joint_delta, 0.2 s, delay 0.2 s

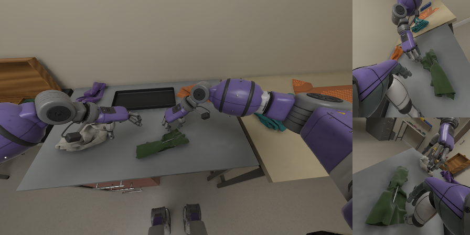R joints 83 37 -84 98 90 -52 -42, 427 -21 856, -1 0 -100, -6 100 0, 29, tips 15 24 124, 24 68 125, 6 68 125, -10 40 65. L joints 62 69 -56 124 77 -51 -13, 395 175 922, 0 0 -100, -50 87 0, 96, tips 15 12 123, 23 -103 125, 6 -106 125, -10 -40 67. Torso joints 464. Base. Head -5 55. Camera 143 -6 1341, 57 -5 -82, -9 -100 0

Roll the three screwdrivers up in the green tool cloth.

R483479495474497505463501t500500501i500502500m500501500r500500501 Lt500500500i500498499m500500500r500500500
